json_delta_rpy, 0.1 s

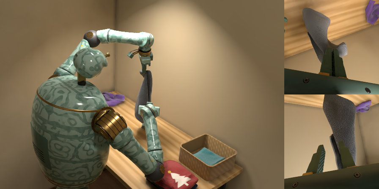R 490 -11 253, 64 68 -37, -73 69 0, 30. L 534 104 441, 24 24 -94, 44 84 33, 2. Base. Camera -548 -1109 1041, 60 68 -42, 76 -64 6

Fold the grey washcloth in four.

{"left": {"grip": 0.00}}
